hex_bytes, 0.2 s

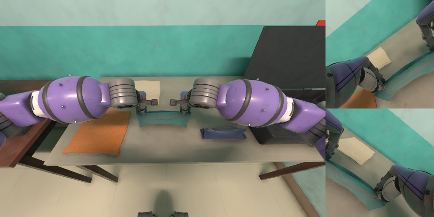R 96 388 328, 0 100 1, 0 -1 100, 0, tips 16 34 125, 23 50 126, 7 49 126, -13 47 122. L -91 387 328, 0 100 1, 0 1 -100, 2, tips 16 -35 126, 23 -52 126, 5 -52 126, -13 -47 122. Base. Head 0 49. Camera 518, 0 75 66, 100 0 0

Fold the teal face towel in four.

7FE8D47A0800800800FFF80080080080080080080080080080080080080672B799800800800FFF800800800800800800800800800800800800800800800800800
